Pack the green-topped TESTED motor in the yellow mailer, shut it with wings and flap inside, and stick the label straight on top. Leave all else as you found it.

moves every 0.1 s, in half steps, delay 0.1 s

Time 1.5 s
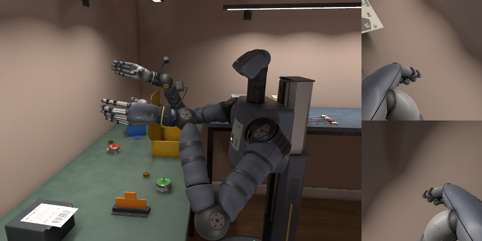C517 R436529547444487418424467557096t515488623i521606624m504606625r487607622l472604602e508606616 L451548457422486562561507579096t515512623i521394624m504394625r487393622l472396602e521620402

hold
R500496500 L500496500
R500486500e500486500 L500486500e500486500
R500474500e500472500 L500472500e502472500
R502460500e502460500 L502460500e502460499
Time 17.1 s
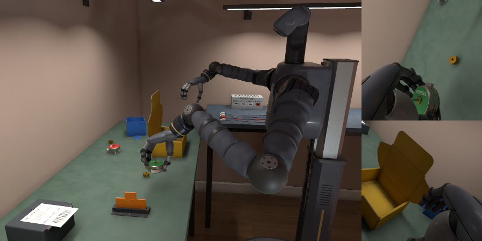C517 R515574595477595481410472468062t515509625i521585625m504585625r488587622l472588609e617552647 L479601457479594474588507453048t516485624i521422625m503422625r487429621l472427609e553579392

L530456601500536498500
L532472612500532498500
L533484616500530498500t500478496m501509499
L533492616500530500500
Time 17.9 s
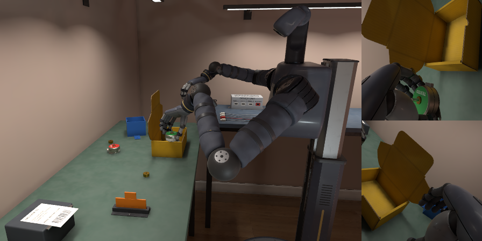C517 R515574595477595481410472468062t515509625i521585625m504585625r488587622l472588609e617552647 L493592505471595485558505418048t516485624i521422625m504422626r487429621l472427609e531586421

L533494616502528500500
L534492611502528500500
L528490591502524499500
L520488564502518499500
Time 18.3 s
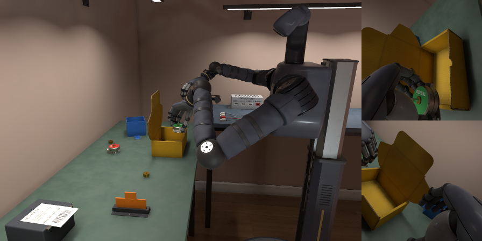C517 R515574596477595481410472468062t515509625i521585625m504585625r488587622l472588609e617552647 L500591529469595491540504408048t515485624i521422625m504422626r487429621l472427609e524587441

L509492533500510500500
L502496509
hold
hold
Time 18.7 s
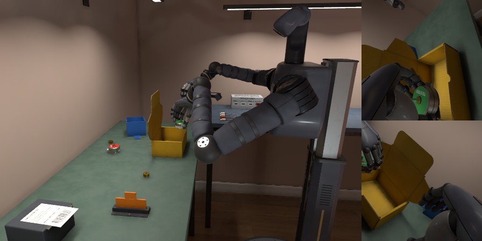C517 R515574596477595481410472468062t515509625i521585625m504585625r488587622l472588609e617552647 L501590536469595493534504406048t515485624i521422625m504422626r487429621l472427609e522586448

hold
hold
R464514514502506500500t500501500i500499500m500499500r500498500l500499500 L475520521502500499500
R426530528504512499500t500500499i500499500m499500500l500498500 L449542544503500497500
R406538534504516499500t500506500i500497500m500498500r500498500 L436556553501500496500
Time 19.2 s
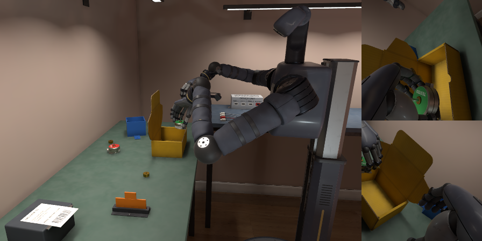C517 R512575597477595482409472469062t515509625i521585625m504585625r488586622l472587609e615553647 L500591537469595494534505406048t515485624i521422625m504422626r487429621l472427609e523587449

R406538536504516499500t500502500i500498500m500498500r500498500l500498500 L442556548501500496500
R415534530506516499500t500507500i500496500m500497500l500499500 L466552531
R426532520506514499500t500499500i500499500m500499500 L487550513
R442528501506512501500 L498552501502500500500
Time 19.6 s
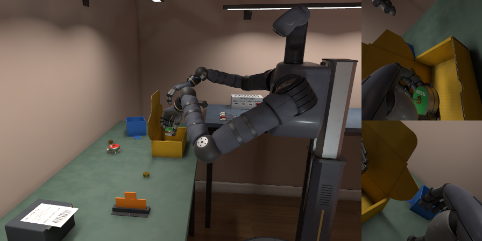C517 R492584604477596487406474479055t515512624i521582625m504583625r488584622l472585609e600561644 L488604547473596494534504406048t515485624i521422625m504422626r487429621l472427609e524589455

R458526484505510503500i500501500 L500554500
R469524472505506503500 L500554500
R475522467506506501500 L502550500
R481520467506506501500 L502538499
